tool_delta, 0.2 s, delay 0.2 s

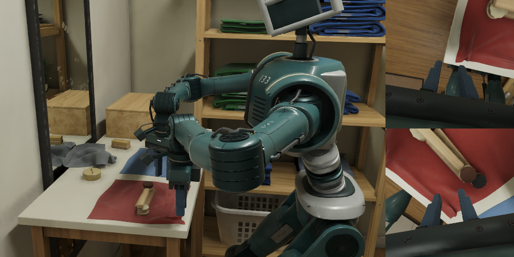R -73 471 1061, -2 100 -2, -80 -1 60, 31. L -18 483 887, 0 100 0, 10 0 100, 30. Base. Camera 542, 1 30 95, 100 -2 0

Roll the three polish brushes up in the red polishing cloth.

R474494500499497530500 L500509502500500501503
